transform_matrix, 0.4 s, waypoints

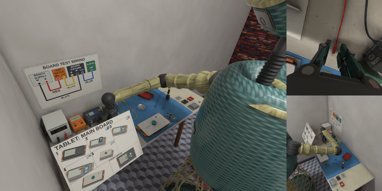R 690 -195 46, -4 -6 -100, 90 -43 -1, 29. Base. Camera 327 486 853, 18 -79 -59, -97 -25 4
matrix: 0.427 0.903 -0.038 0.690 0.901 -0.429 -0.063 -0.195 -0.073 -0.007 -0.997 0.046; gripper: 0.029
base: 0.000 0.000 0.000

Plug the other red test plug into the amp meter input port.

matrix: 0.426 0.904 -0.045 0.694 0.901 -0.428 -0.068 -0.193 -0.081 -0.011 -0.997 0.016
